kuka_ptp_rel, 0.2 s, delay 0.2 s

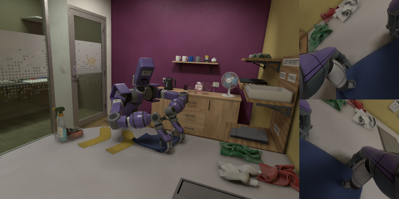R joints 96 41 -57 95 53 -79 33, 608 -162 20, -14 -3 -99, 97 21 -14, 36, tips 15 22 124, 21 73 125, 4 73 125, -13 71 122. L joints 127 19 -102 96 60 -81 97, 568 5 19, -14 -4 -99, -96 -25 14, 34, tips 15 -23 124, 21 -72 125, 4 -73 125, -12 -71 122. Torso joints 267. Base. Camera 1380 -1001 617, -73 65 -22, 66 75 4

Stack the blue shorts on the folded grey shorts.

R: PTP_REL {A1 -0.21, A2 0.26, A3 0.04, A4 0.62, A5 -0.06, A6 -0.12, A7 0.31}
R: GRIP(0.0)
R: SET_thumb({thumb_x 2.9, thumb_y 19.5, thumb_z -9.1})
R: SET_index({index_x -0.5, index_y -12.5, index_z -4.1})
R: SET_middle({middle_x 1.0, middle_y -6.9, middle_z -2.1})
R: SET_ring({ring_x 0.0, ring_y -1.7, ring_z 0.0})
L: PTP_REL {A1 -0.05, A2 -0.04, A3 0.00, A4 0.27, A5 -0.08, A6 -0.14, A7 0.29}
L: GRIP(0.0)
L: SET_thumb({thumb_x 2.4, thumb_y -20.6, thumb_z -9.9})
L: SET_index({index_x -0.6, index_y 12.9, index_z -4.6})
L: SET_middle({middle_x 0.0, middle_y 7.9, middle_z -2.4})
L: SET_ring({ring_x 0.0, ring_y 1.7, ring_z 0.0})
